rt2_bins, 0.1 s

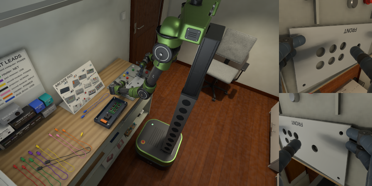R 451 -241 57, 14 58 -80, 0 -81 -58, 72, tips 0 -49 146, 12 41 148, -12 40 148. L 470 -3 58, 4 -59 -80, -14 -80 58, 79, tips 0 49 146, 12 -39 147, -12 -55 145. Base. Camera -113 995 1184, 27 -64 -72, -89 -45 7

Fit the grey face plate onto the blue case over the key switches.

0 128 127 128 128 125 130 138 128 128 128 128 128 128 128 128 128 128 128 129 129 127 128 126 128 128 128 128 128 128 128 128 128 128 128 128
